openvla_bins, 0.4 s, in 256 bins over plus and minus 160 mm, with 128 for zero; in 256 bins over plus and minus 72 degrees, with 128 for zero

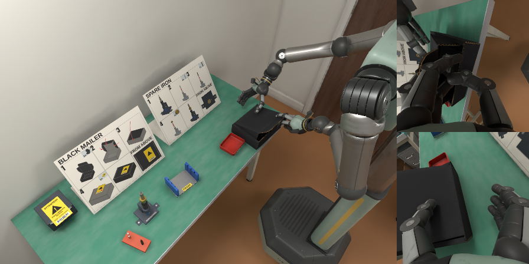R 272 -140 1586, -56 82 12, -56 -48 68, 105, tips 0 -62 145, 23 60 146, 0 61 147, -23 58 147. L 433 -34 1494, -44 -1 90, 58 76 29, 25, tips 0 -15 118, 23 -9 147, 0 -58 144, -23 -8 147. Base. Camera 1232, 0 -63 -78

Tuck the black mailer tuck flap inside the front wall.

128 128 128 128 128 128 210 128 128 128 128 128 128 128 128 128 128 128 128 130 130 120 128 128 128 13 128 128 128 128 134 127 128 128 128 128 128 128 128 128 128
